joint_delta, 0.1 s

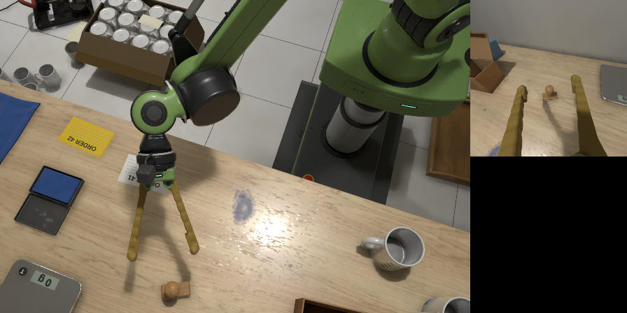R joints 42 31 137 57 68 95, 748 -368 167, 79 33 -52, 45 -88 13, 96. Torso joints 188. Camera 799 -209 871, -36 -13 -92, -33 94 0

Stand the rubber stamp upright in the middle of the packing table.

R502497498503501498500
